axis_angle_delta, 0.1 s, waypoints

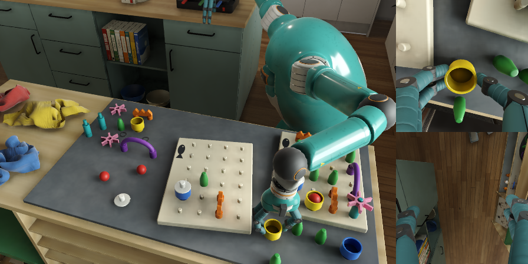R 364 -377 1057, 0 1 -100, 32 95 1, 126, tips 0 -75 146, 12 74 147, -12 74 147. L 288 690 906, 2 0 -100, -99 12 -2, 37, tips 0 27 145, 12 -27 146, -12 -27 146. Base. Camera 501 1179 1661, -3 -76 -65, -100 6 -2

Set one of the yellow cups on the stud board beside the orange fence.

right position: 0.1 0.0 0.0; rotation: -0.17 0.27 0.95 0.4
left position: 1.0 -0.1 3.6; rotation: -0.64 -0.40 -0.66 0.6; gripper: 2.3; thumb: 0.0 -2.8 -1.1; index: 0.0 2.4 -0.8; middle: 0.0 2.3 -0.8
base: 0.0 0.0 0.0
